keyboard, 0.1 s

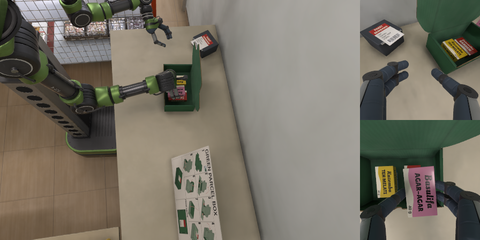R 76 1162 551, 30 95 -3, 9 -6 -99, 50, tips 0 -33 145, 12 35 147, -12 35 146. L 19 1166 856, 68 64 -34, -45 0 -89, 43, tips 0 31 145, 12 -30 147, -12 -30 147. Base. Camera 2103, 8 95 32, 100 -8 0

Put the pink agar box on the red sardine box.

R> d1 f1 w1 x15
